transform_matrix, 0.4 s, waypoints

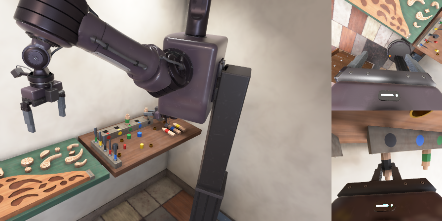R 432 -490 87, 96 -4 -26, 4 100 -1, 25. L 427 306 400, 0 0 -100, 0 -100 0, 110. Base. Camera -122 764 765, 28 -86 -43, -93 -36 9
right matrix: -0.260 0.039 0.965 0.432 0.004 0.999 -0.039 -0.490 -0.966 -0.006 -0.260 0.087; gripper: 0.025
left matrix: 1.000 0.000 -0.002 0.427 0.000 -1.000 0.001 0.306 -0.002 -0.001 -1.000 0.400; gripper: 0.110
base: 0.000 0.000 0.000

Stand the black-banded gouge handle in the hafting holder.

right matrix: -0.261 0.040 0.964 0.432 0.004 0.999 -0.040 -0.490 -0.965 -0.007 -0.261 0.084; gripper: 0.040
left matrix: 1.000 0.000 -0.001 0.427 0.000 -1.000 0.000 0.306 -0.001 0.000 -1.000 0.400
